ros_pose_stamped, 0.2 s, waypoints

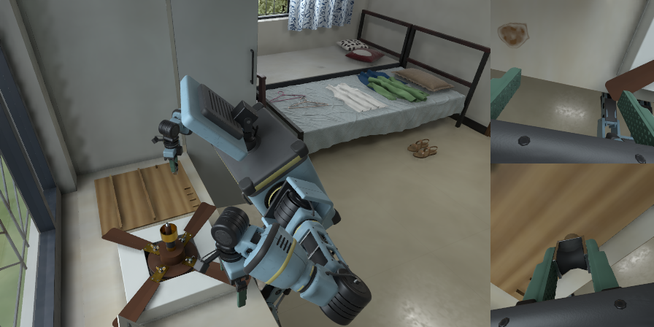R 300 -439 116, 0 -1 -100, -50 -87 1, 32. L 333 400 306, -1 0 -100, 0 -100 0, 110. Base. Camera 530 932 1089, -33 -75 -58, -92 40 0
right_pose: {position: {x: 0.2999, y: -0.4387, z: 0.1160}, orientation: {x: 0.966, y: -0.259, z: 0.001, w: 0.004}}
right_gripper: {position: 0.0315}
left_pose: {position: {x: 0.3333, y: 0.3996, z: 0.3056}, orientation: {x: 1.000, y: 0.000, z: -0.003, w: 0.001}}
left_gripper: {position: 0.1100}
base: {forward: 0.0000, left: 0.0000, turn_left: 0.000}

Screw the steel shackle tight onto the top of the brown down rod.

right_pose: {position: {x: 0.3252, y: -0.3831, z: 0.1390}, orientation: {x: 0.965, y: -0.263, z: -0.001, w: 0.000}}
right_gripper: {position: 0.0199}
left_pose: {position: {x: 0.3337, y: 0.3993, z: 0.3048}, orientation: {x: 1.000, y: 0.000, z: 0.000, w: 0.000}}
base: {forward: 0.0003, left: -0.0001, turn_left: 0.000}
